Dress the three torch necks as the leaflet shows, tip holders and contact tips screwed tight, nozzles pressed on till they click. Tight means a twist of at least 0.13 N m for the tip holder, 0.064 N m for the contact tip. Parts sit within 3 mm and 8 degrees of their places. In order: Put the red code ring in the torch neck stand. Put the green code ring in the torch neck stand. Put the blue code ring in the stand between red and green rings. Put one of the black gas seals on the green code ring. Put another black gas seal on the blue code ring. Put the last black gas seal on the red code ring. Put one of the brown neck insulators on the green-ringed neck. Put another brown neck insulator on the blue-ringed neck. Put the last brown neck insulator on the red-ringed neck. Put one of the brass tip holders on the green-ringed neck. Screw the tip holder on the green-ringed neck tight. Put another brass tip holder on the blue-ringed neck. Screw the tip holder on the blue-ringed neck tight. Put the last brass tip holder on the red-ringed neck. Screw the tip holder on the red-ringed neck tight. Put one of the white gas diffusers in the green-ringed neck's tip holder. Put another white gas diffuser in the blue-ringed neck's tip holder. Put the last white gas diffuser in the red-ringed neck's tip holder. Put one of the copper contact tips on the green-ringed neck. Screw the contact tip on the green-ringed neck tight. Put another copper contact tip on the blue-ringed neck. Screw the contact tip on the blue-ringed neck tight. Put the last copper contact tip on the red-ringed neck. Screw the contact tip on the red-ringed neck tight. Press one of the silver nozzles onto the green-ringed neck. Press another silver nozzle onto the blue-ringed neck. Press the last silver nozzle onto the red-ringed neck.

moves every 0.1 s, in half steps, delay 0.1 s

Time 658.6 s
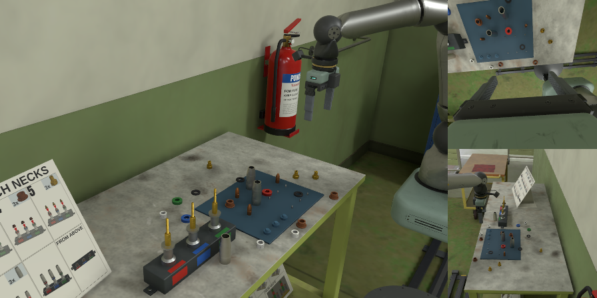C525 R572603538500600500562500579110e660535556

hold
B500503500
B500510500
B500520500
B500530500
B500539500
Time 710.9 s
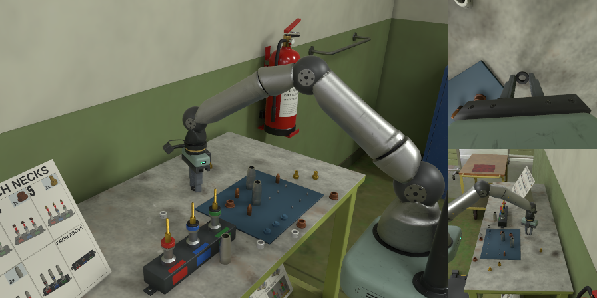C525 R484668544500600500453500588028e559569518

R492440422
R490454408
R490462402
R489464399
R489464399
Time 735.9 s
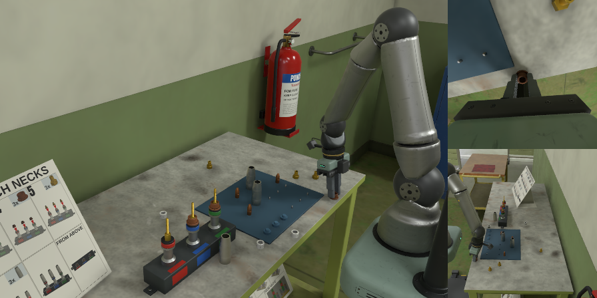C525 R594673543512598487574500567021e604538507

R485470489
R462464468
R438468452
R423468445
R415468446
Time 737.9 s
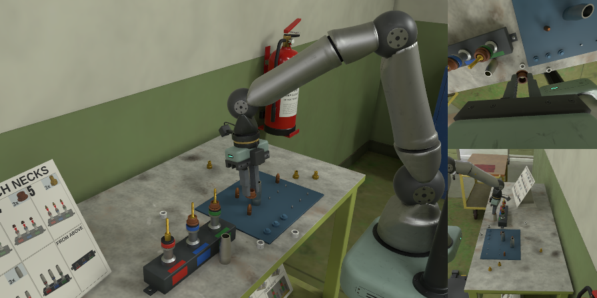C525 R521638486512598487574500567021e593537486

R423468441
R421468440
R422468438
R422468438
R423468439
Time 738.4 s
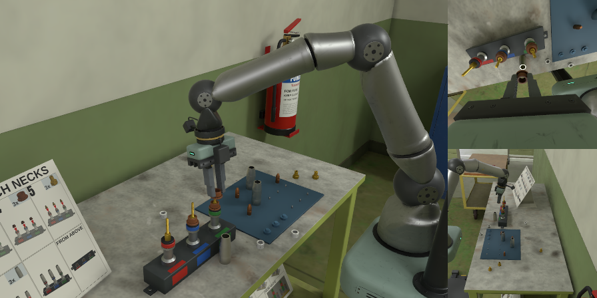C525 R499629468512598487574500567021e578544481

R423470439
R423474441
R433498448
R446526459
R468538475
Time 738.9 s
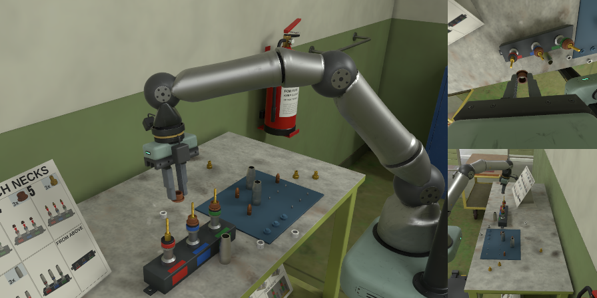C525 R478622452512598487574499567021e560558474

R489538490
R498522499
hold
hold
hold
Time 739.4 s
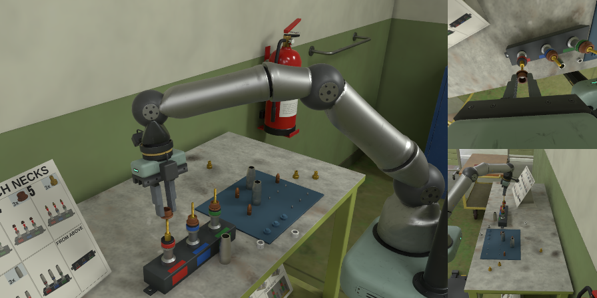C525 R474630449512598487574500567021e556563472

R500512500
R500526500
R500542500
R500550500
R500546500
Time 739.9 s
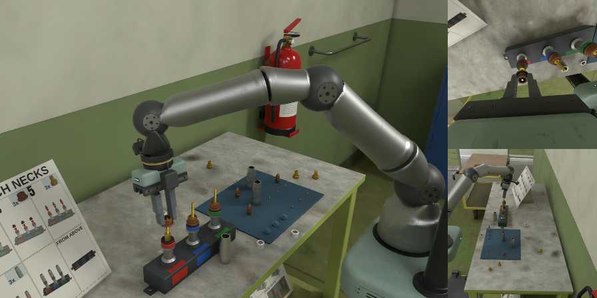C525 R474637449512598487574500567021e555564472

R500536500
R500528500
R500524500
R500514500
hold
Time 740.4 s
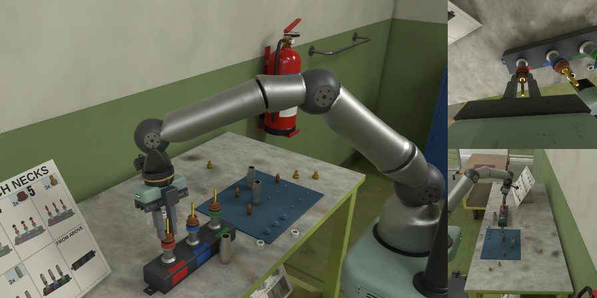C525 R474645449512598487574500567021e553566472

hold
R500502500500500500516
hold
hold
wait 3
R500482500
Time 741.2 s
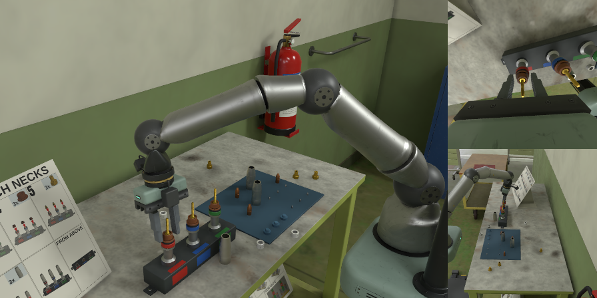C525 R474646449512598487574500567037e553566472

R502460501
R506432506500496500500
R514414515500492500500
R529414533502484501500
R544430551502474501500
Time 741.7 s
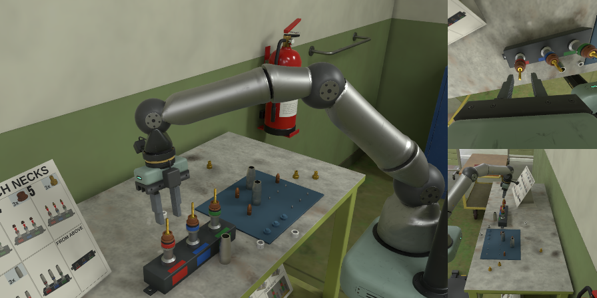C525 R476632450512598487572500569037e557562473

R556460565501464503500
R566486575501458503490
R567508577502458501500
R567520577502458501500
R568526575501460503500
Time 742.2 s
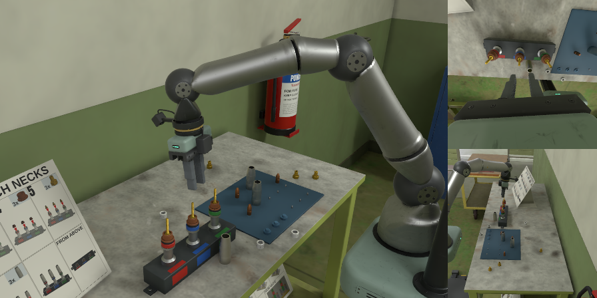C525 R491623468513599493545500590027e572548481

R567526577501460503500
R565528577501458503500
R563528576501458503500
R566526575501458503500
R566526575501460503500
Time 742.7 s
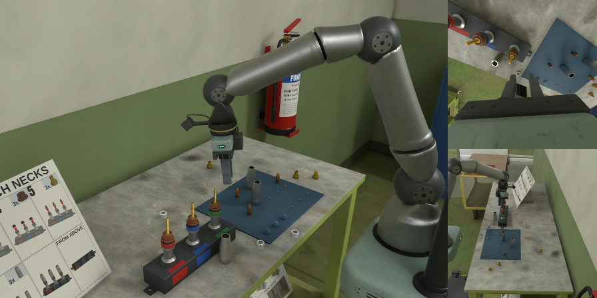C525 R510631490511599499506500600027e588540488

R568526575501460503500
R565526577499458502500
R565528577499458502500
R566528575499458502500
R566526575499458502500
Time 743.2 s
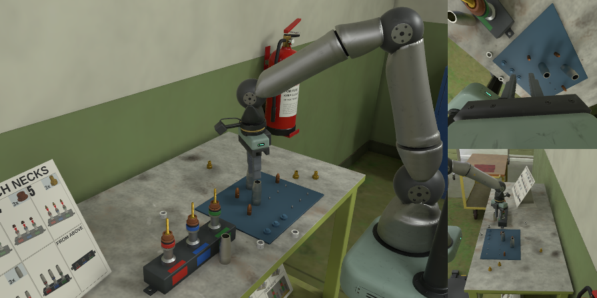C525 R528638511508600503467500594027e600535491

R563526576499460502500
R561528575499460502500
R561528577499458502500
R563526578499458502500
R566526575499458502500
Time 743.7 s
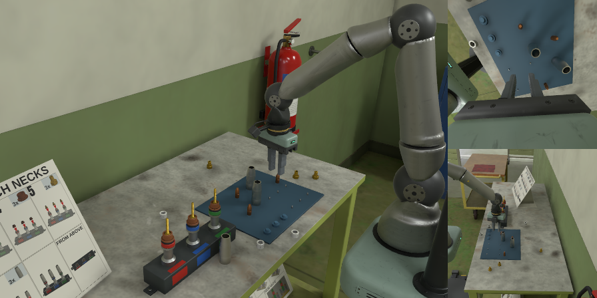C525 R546646532505600504432500574027e607534494

R571528572497458501500
R570528570497458501500
R569526571497458501500
R568526573497458501500
R566528575497458501500
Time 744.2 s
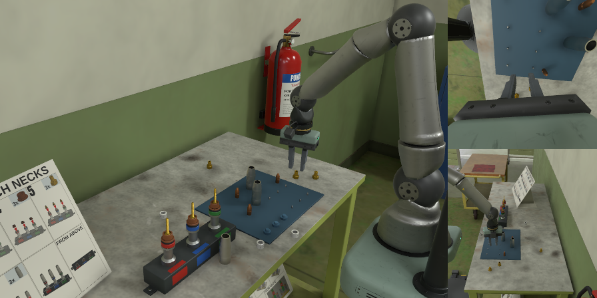C525 R565654552501600502409500541027e610535500

R566528573497458501500
R563528571500460500500
R558528566500464500500
R540530543498476499500
R518528521500488500500
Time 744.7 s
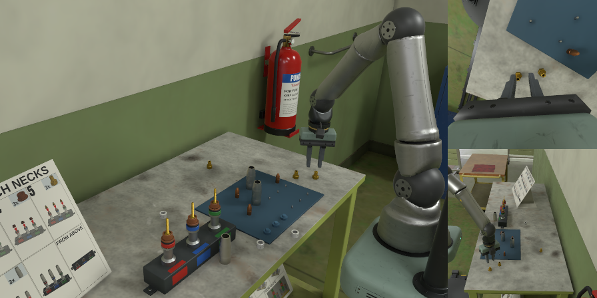C525 R583662572500600500400500504027e610538514

R504518506
R502506501
R500500500500500500500
hold
R500502500
R500510500
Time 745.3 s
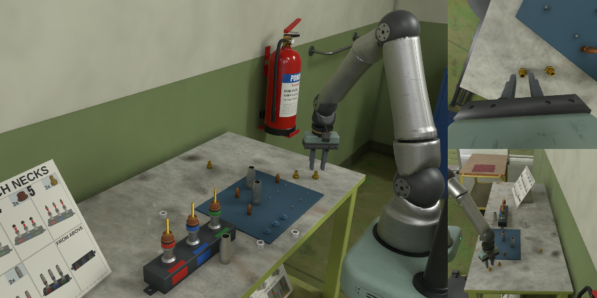C525 R586666575500600500400500499027e610540519

R499520502
R497524501
R498522499
R500514500
R500506500
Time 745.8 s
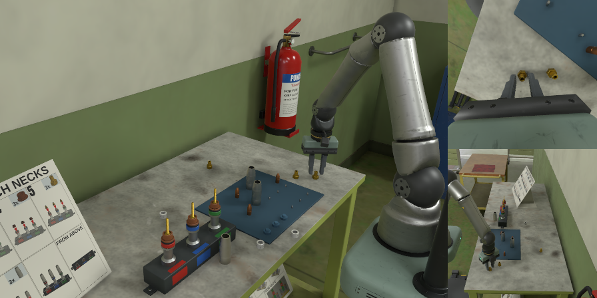C525 R586670575500600500400500499027e609542522

hold
hold
R500500500500500500474
hold
hold
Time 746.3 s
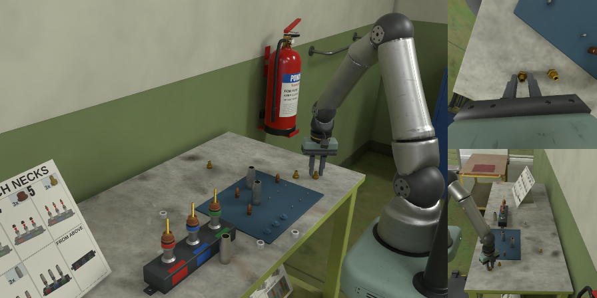C525 R586671575500600500400500499011e608542523

hold
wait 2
R496484494500498500500
R486468485500494500500
R465464461500486500500
R444466439500478500500
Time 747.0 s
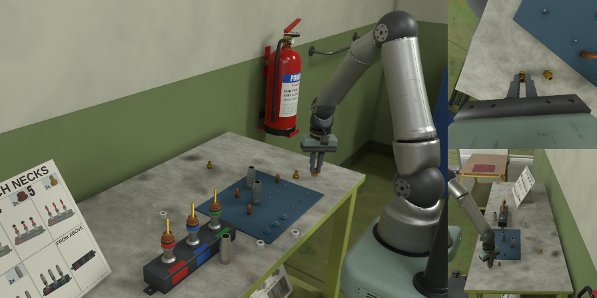C525 R583667572500600500400500495011e609541520

R433466429500474500500
R432466427500474500500
R432466427500474500500
R432464425498474499500
R432466425498474499500
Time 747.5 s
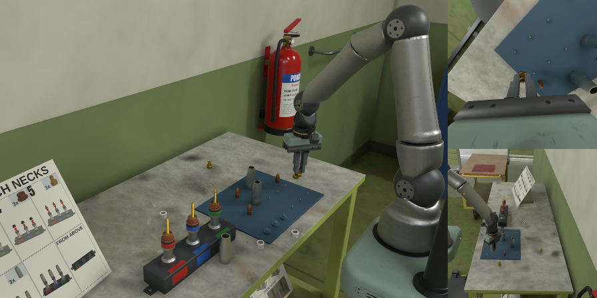C525 R565657552500600501404500471011e609536506

R432466427499472502500
R432466427499472502500
R432466425498474499500
R430466426500474500500
R432466427500474500500
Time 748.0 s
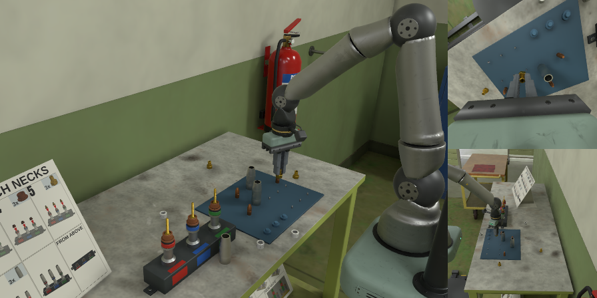C525 R546647532500600500415500447011e609534497

R432466427498474499500
R432466427497474501500
R432466425499474502500
R432464425500474500500
R430466426500472500500e466508493
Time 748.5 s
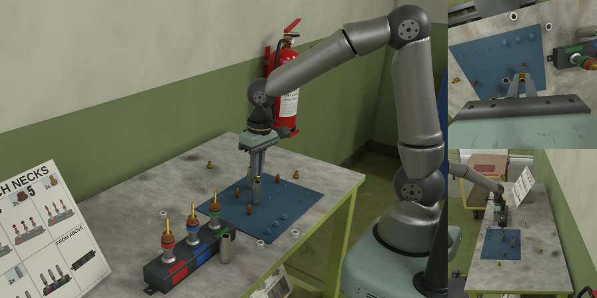C525 R527638511500600500431500427011e605535494

R430466426500472500500
R432466425500474500500
R433466429499474502500
R435468430497476501500
R443476437500478500500
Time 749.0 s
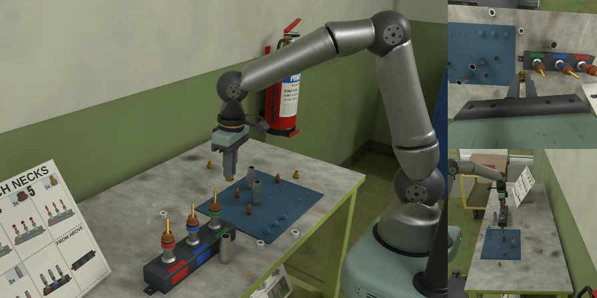C525 R507628490500600500453500412011e594538493

R463496458500484500500
R482512479
R492512493499498502500
hold
hold
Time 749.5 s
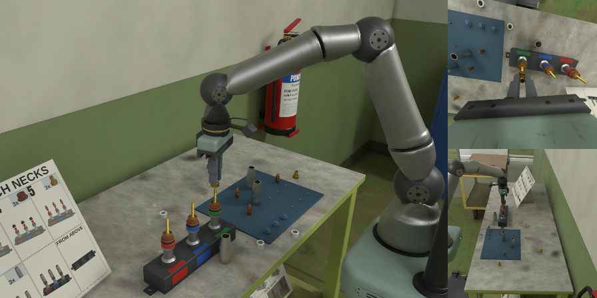C525 R500628482500600500461500408011e586541494

hold
R502508501
R502516501
R499522502
R500526500
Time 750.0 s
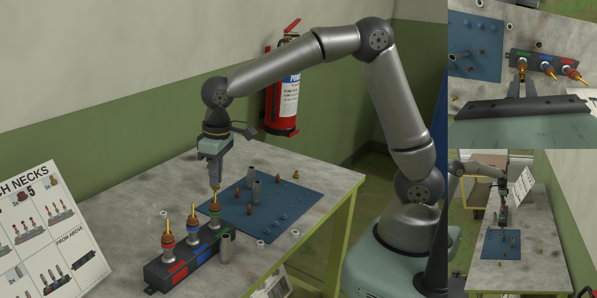C525 R500630482500600500461500408011e585541494

R500534500
R500538500
R500530500
R500518500
R500508500
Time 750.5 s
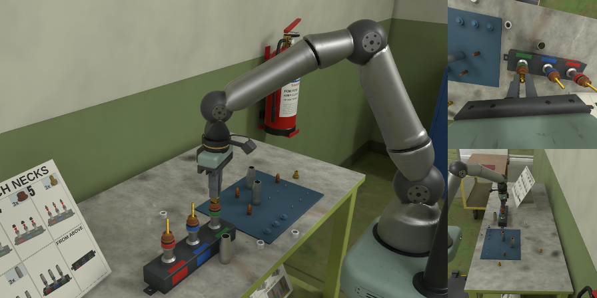C525 R500639482500600500461500408011e582543495

hold
hold
R500504500500532500500
R500504500500568500500
R500504500500592500500
R500504500500606500500
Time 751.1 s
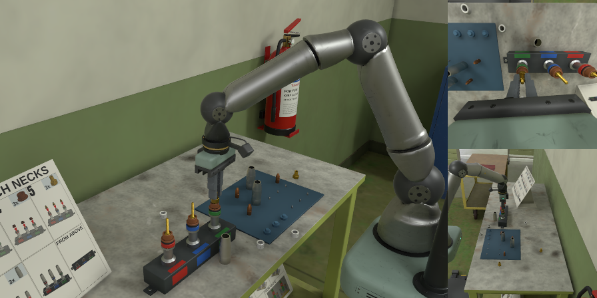C525 R500639482500600500440500420011e582543493

R500504500500612500500
R500504500500612500500
R500502500498612499500
R500502500498612499500
R500502500500612500500
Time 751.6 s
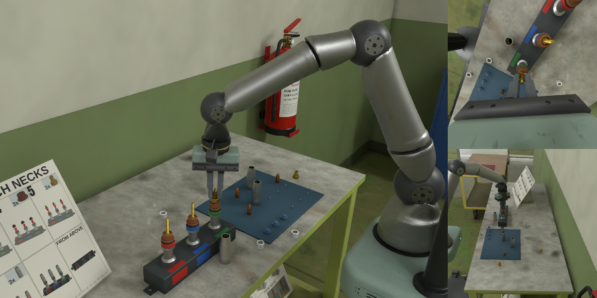C525 R500639482500600500401500512011e582542488

R500502500500612500500
R500502500500612500500e498500474
R500502500500610500500
R500502500500610500500
R500502500500612500500
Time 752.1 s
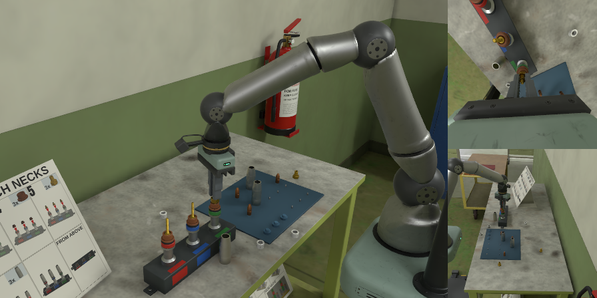C525 R500639482500600500462500593011e582542482

R500502500500612500500
R500502500500612500500
R500502500500612500500
R500502500500612500500
R500502500500610500500
